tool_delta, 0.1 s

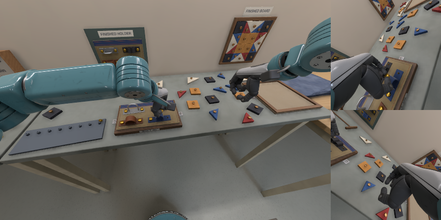R 253 250 309, 0 100 0, -15 0 99, 4, tips 18 33 107, 18 61 108, 6 44 74. L -19 315 298, -1 100 -1, -32 -1 -95, 3, tips 18 -34 106, 18 -58 108, 7 -45 63. Base. Head -9 46. Camera 381, 0 72 70, 100 0 0

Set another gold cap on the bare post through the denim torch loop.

R500500500500500500499t500500500i500500500m500499500 L520489515501500499497t500496498i501506497m500500501
